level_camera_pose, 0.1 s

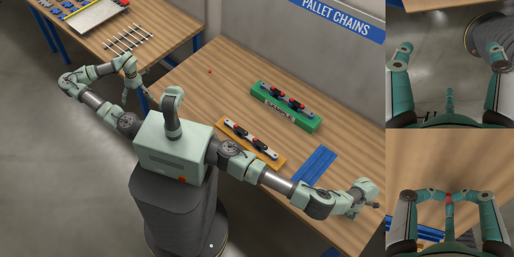R 637 1449 515, 1 100 0, -70 1 -71, 13, tips 0 -17 132, 10 6 132, -13 8 132. L -344 1284 1095, 0 100 0, 94 0 -35, 142, tips 0 82 147, 71 -41 147, -71 -41 147. Base. Camera 2294, -3 83 56, 100 4 0
R659862379501600500430501429013t500500500i500500500m500500500 L414821524500600500594500465142t500500500i500500500m500500500 B500500500

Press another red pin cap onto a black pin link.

R649858389501600500430500429000t500510494i486492488m514492489
